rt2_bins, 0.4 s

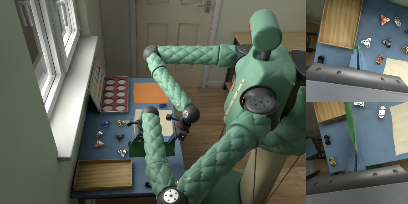R 452 171 154, 41 8 -91, 19 -98 0, 3. L 648 210 155, 41 8 -91, 19 -98 -1, 3. Base. Camera 427 1175 1217, 10 -77 -63, -99 -14 2

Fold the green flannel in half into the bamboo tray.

0 165 134 130 127 128 128 255 163 133 130 127 127 129 255 128 128 128
